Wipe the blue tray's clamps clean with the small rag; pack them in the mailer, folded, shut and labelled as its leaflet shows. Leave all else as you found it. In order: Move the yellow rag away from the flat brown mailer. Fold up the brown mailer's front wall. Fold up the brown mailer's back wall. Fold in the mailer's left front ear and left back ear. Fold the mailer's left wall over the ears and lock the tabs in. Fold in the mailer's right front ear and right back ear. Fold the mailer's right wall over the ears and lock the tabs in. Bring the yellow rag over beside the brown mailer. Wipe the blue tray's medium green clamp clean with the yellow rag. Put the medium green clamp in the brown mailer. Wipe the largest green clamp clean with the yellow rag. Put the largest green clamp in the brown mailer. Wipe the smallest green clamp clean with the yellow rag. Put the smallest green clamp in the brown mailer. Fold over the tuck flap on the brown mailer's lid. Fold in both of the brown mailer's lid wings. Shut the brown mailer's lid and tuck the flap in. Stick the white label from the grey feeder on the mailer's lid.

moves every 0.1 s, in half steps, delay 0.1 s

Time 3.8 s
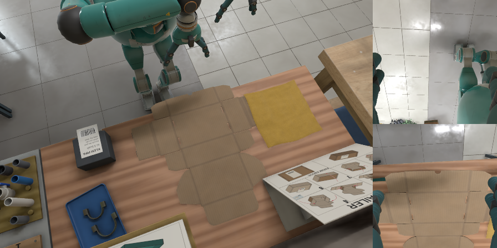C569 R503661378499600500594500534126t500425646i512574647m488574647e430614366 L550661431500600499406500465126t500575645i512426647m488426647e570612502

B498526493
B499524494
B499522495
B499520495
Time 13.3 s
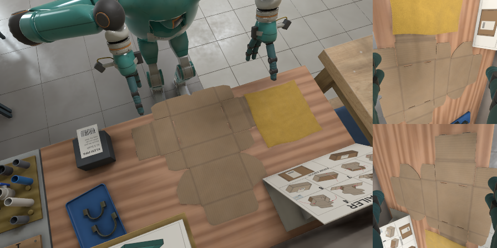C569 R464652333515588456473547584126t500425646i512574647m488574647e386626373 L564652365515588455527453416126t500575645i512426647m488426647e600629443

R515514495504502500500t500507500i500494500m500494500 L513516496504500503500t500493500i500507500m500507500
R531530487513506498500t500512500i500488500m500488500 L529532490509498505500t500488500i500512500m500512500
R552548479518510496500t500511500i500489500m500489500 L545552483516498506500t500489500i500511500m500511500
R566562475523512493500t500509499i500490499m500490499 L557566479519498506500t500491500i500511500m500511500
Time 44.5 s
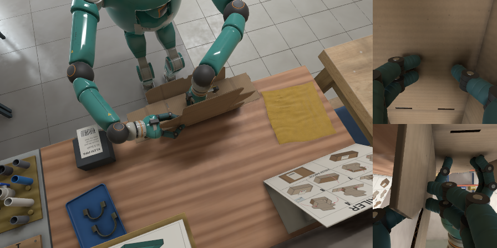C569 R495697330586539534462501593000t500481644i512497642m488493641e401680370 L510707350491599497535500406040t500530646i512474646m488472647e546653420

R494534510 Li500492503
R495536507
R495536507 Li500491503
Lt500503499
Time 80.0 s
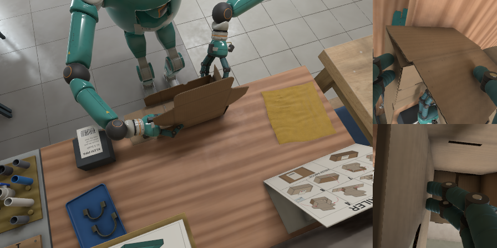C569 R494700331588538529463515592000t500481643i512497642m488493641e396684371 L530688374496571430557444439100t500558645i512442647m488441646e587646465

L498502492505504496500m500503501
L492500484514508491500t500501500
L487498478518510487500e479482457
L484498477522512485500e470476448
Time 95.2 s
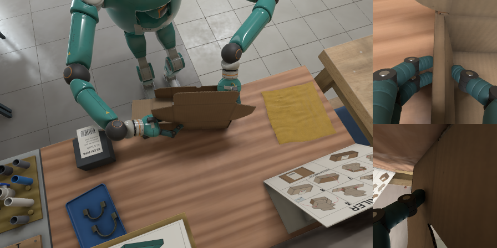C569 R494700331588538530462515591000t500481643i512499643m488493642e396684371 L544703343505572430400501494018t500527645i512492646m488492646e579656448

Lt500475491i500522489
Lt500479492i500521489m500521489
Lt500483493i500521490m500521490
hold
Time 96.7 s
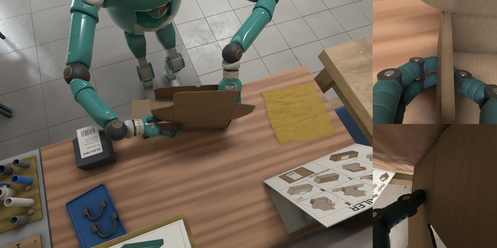C569 R494700331588538530462515591000t500481643i512499643m488493642e396684371 L546703343505571430400501494004t500519643i512498644m488498645e579656448

L494534496t500489496i500510495m500510495
L494536496i500510496
L494538496t500490497i500509496m500509496
Lt500491497
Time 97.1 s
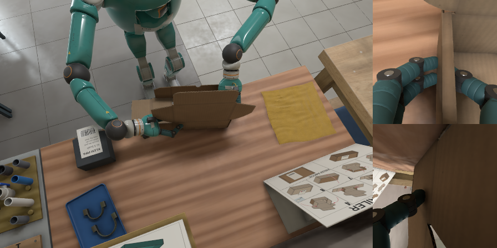C569 R494700332588538530462515591000t500481643i512499643m488493642e396684371 L545704343505570429400500494004t500519643i512498644m488498644e580657449

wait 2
Lt500492497i500509496m500509496
L496532497t500495498i500507497m500507497
L499538498t500497499i500506498m500505498
L499542498t500498500i500504499m500504499
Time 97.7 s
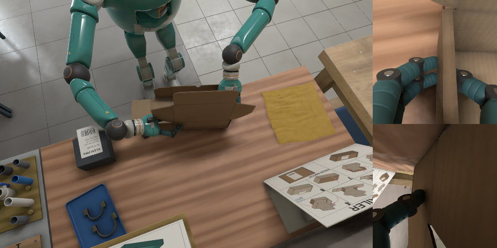C569 R494700332588538530462515591000t500481643i512499643m488493642e396684371 L545705343504570429400500494004t500519643i512498644m488498644e580658448

L499540498t500498500
L499540498t500499500i500503499m500503499
L497540499
L496540497t500498500i500503499m500503499
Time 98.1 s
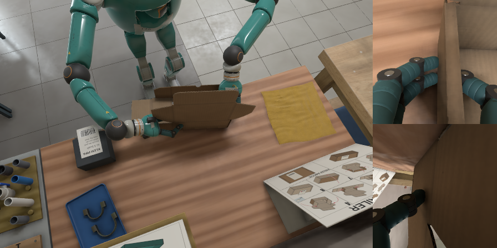C569 R494700332588538530462515591000t500481643i512499643m488493642e396684371 L546706343503572431400499495006t500521644i512498645m488498645e580658448

L496538497
hold
hold
Lt500498500i500503500m500503500
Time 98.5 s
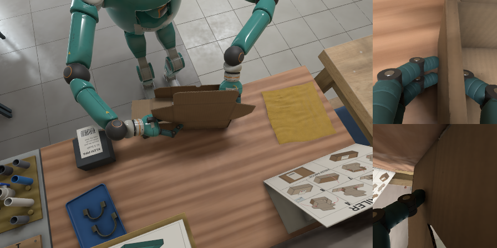C569 R494700332588538530462515591000t500481643i512499643m488493642e396684371 L546707343502573432400499495006t500521644i512498645m488498645e580658448

L501542497t500499500i500502500m500502500
L504544498
L504546498t500499500m500501500
L501546497t500499500
L499546498t500499500i500499500m500499501
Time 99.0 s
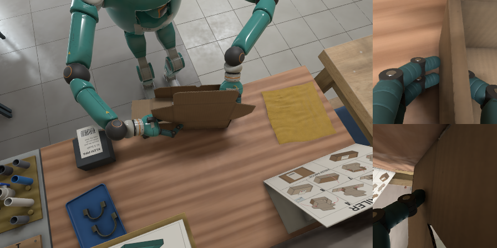C569 R494700332588538530462515591000t500481643i512499643m488493642e396684371 L546707343502572431400499496007t500523645i512499645m488500644e580658448

L499548498
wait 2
L496520497496498497500
L491528500490494494500
L487526500485492492500
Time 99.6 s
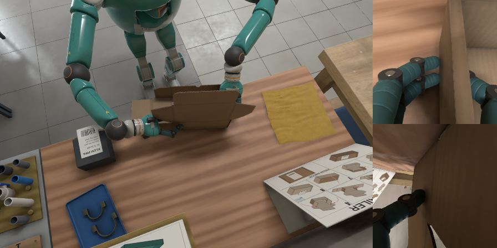C569 R494700331588538530462515591000t500481643i512499643m488493642e396684371 L546707343502572431400499496008t500524645i512498645m488500644e580659449

L483520502486494494500m500499501
L484514499485492492500i500501500
L483510497484492490500
L485512496m500501500
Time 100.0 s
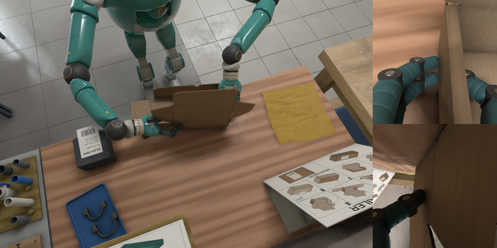C569 R494700332587538530462515591000t500482643i512499643m488494642e396684371 L545706344504567426400499494009t500524645i512498646m488498645e581660450

hold
hold
L487518495495494494500t500497499i500503499m500502499
L487528495t500493498i500506498m500505498
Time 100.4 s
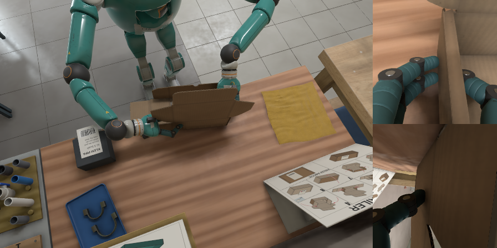C569 R494700332587538530462515591000t500482643i512499643m488494642e396684371 L545705344505564424400500494009t500524645i512497646m488498646e581660451

L487536495t500488496i500509496m500508496
L487540495
L488542497t500490497i500509496m500508497
L489544496
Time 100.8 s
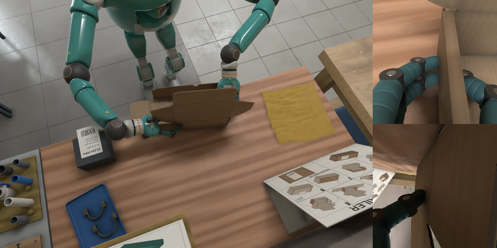C569 R494700332587538530462515591000t500481643i512499643m488493642e396684371 L545706344505564423400500494005t500521644i512498646m488499645e581661451

L489546496
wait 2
L489546496t500493498i500507497m500507497
L494548496t500494499i500506498m500505498
L496550497t500496499i500505498m500504498
hold
L496552495t500497499i500504499m500503499
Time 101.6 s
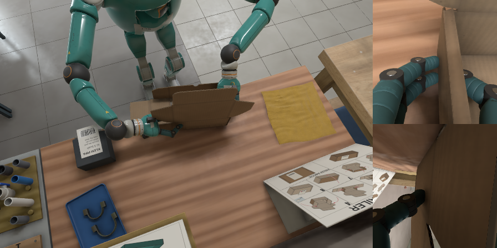C569 R494700332588538530462515591000t500481643i512499643m488493642e396684371 L545706344505564424400500494005t500521645i512498646m488499646e581661451

Lt500497499i500503499
hold
Lt500497499m500502499
Lt500498499
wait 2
L496544497t500499500i500501500m500501500
L496540497t500499500i500501500m500500501
L496536497t500501500i500499500m500498500
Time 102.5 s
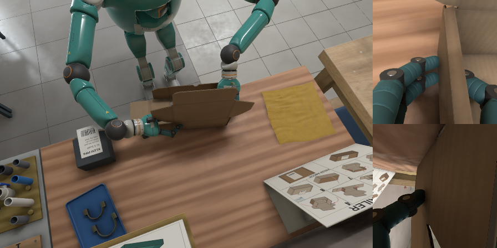C569 R494700332587538530462515591000t500481643i512499643m488493642e396684371 L545706344505565424400500493007t500522645i512498646m488499646e581661451

L498532496t500503500i500497500m500497500
L498526496t500504500i500496499m500496499
L498522496t500509500i500488500m500488500
L498518496496492493500t500513500i500478500m500478500
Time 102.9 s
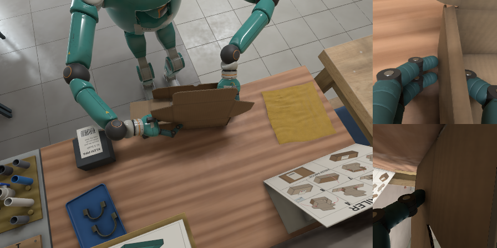C569 R494700332587538530462515591000t500482643i512499643m488494642e396684371 L545706344505565424400500493014t500526645i512495646m488495646e581661451

L495512498504490489500i500479501m500479501
L489500501514488487500t500505501
L482488500522484485500t500500501
L479480499526482485500
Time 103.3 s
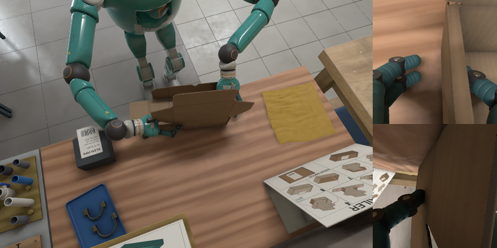C569 R494700331588538529463515591000t500481643i512499643m488493642e396684371 L546706345512570430401505489047t500537645i512474647m488474647e580660449

L479482497524484486500t500498500
L481492494517486489500m500499500
hold
L486504489
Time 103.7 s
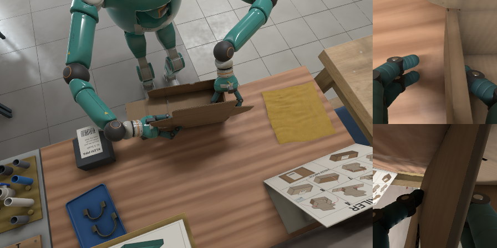C569 R493701330588539529464515592000t500480643i512499643m488490640e395684371 L545702347518577439402511485047t500537646i512472647m488472647e576655443

R509534518503494505500 Lt500498500
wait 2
Lt500498499
L486506489505492493500
L489510487503496496500
L494514487498498501500
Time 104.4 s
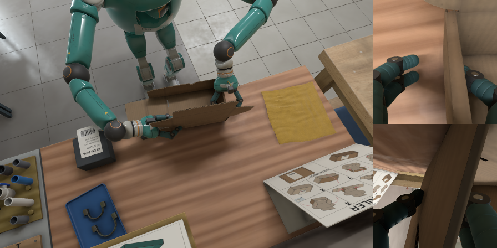C569 R493701330588539528464515592000t500480643i512499643m488490640e395684371 L544702347517577438402511486046t500535645i512472647m488472647e576655444

L500516487496498502500
L503512488495500503500
L505514488495502504500
R507534514 L507514492495502504500t500500501
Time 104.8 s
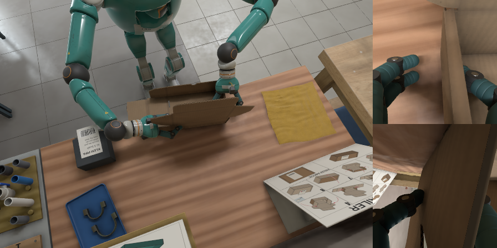C569 R493701331588539529463515592000t500480643i512499643m488491641e395684371 L544705345510573433401505490046t500535645i512472647m488472647e578658447

L506510495497500504500
hold
Lt500501500
hold
L505502496
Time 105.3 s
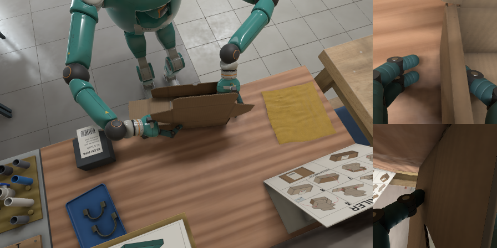C569 R493701331587538529463515591000t500481643i512499643m488492641e395684371 L545706345508572431400502491046t500536646i512472647m488472647e580659448

L504500494497500499500
L503496492490500498500t500499500
L504496489487498500500
L504494489485498501500
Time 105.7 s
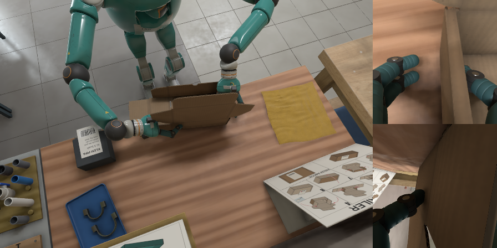C569 R493701331587538530462515591000t500481643i512499643m488492641e395684371 L545705344508569428400503492047t500536646i512472647m488472647e580660449

L502494490487498500500
L502494490488498499500
L503496492493500499500
L502500495
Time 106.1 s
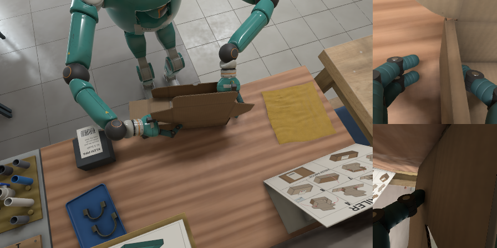C569 R493701331587538530462515591000t500481643i512499643m488493641e395684371 L545703343508561421400502491047t500536646i512472647m488472647e581662451

L502502495500498500500
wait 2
R504534505t500519493i500490494m500492495
R504532505t500506498i500496498m500497498
Rt500499500i500501500m500501500
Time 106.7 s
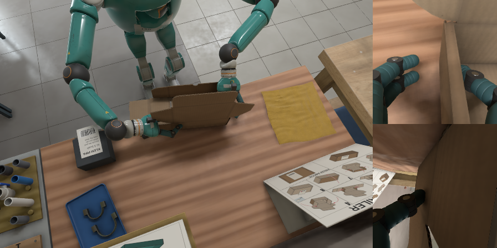C569 R493701331587538530462515591000t500481643i512499643m488493642e396684371 L546703343508559420400502491047t500536646i512472647m488472647e582663451

R502530504t500498500i500502500m500502500
R500514500t500498500i500503500m500503500
Rt500497500i500504500m500504500 Lt500499499
R500502500t500486501i500522502m500522503
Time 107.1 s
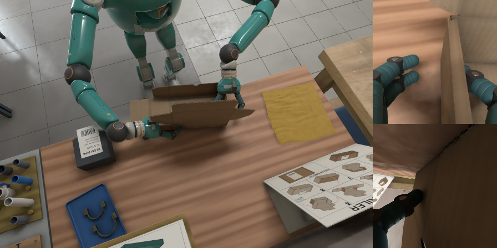C569 R493704331586540531461513591005t500477643i512502643m488496641e396685371 L546703342508560420400502492047t500536646i512472647m488472647e582663451

R500500500t500483502i500523503m500527504 L500500500
R499500498t500485502m500524504
R496498497t500497501i500509501m500515502
R494498496502506504500t500505500
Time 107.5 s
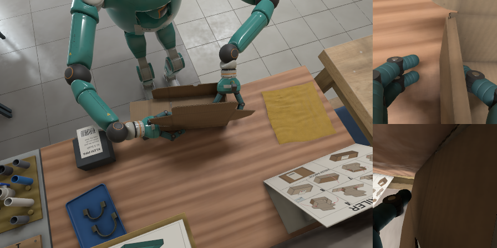C569 R493704331586540531461513591045t500460645i512523646m488521646e397684371 L546703342508560420400502491047t500536645i512472647m488472647e581663451

R491496495504512505500t500508500i500503500
R484492494508520507500t500508500
R477488494512528512500t500506500 Lt500500501
R475486494513530514500t500505500
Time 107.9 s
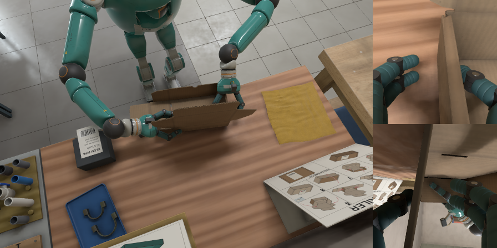C569 R491702330587543523471507596041t500468645i512527646m488526646e392684371 L546703342509560420400502491047t500536645i512472647m488472647e581663451

R472486493511528513500t500504500
R464482491506518517500
R459478489501506524500t500501500
R456476492497500530500t500499500
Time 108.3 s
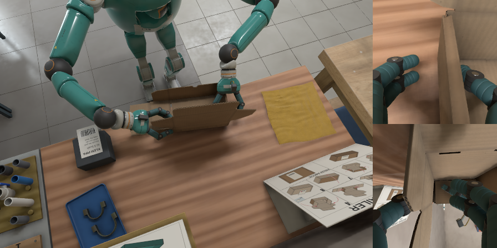C569 R484699328584553511488499599038t500472645i512527646m488526646e381678372 L546703342509560420400502491047t500536646i512472647m488472647e581663451

R455478495496500533500t500498500
R457480508496500533500
R464484526494500529500
R474488553493502526500
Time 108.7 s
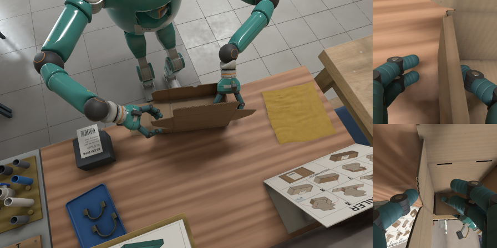C569 R474694329569572509488499599040t500470646i512527646m488526646e379666371 L546703342509560420400502491047t500536646i512472647m488472647e581663451

R489494574494504521500
R523502575496502520500t500502500 Lt500499499
R559510562497500521500
R581518543500498518500
